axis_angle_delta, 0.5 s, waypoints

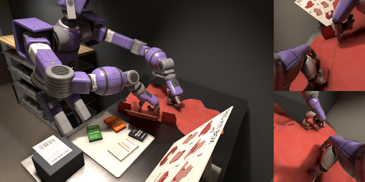R 572 -25 17, 1 1 -100, 92 40 1, 53, tips 16 1 125, 15 93 126, 6 44 74, -10 40 66. L 656 115 17, 11 3 -99, -78 62 -6, 23, tips 18 -20 107, 17 -73 107, 6 -43 74, -10 -40 66. Base. Camera 818 -703 558, -37 78 -50, 89 46 5

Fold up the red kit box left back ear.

right position: -0.2 -0.1 -1.2; rotation: -0.40 0.60 -0.69 0.6; gripper: 3.7; thumb: 0.5 1.1 0.1; index: 0.0 -0.6 0.0; middle: 0.0 0.0 0.0; ring: 0.0 0.0 0.0
left position: 0.1 -0.3 2.5; rotation: 0.99 0.05 0.12 1.7; gripper: 2.2; thumb: -0.1 0.0 0.0; index: 0.0 0.0 0.0; middle: 0.0 0.0 0.0; ring: 0.0 0.0 0.0
base: 0.0 0.0 0.0
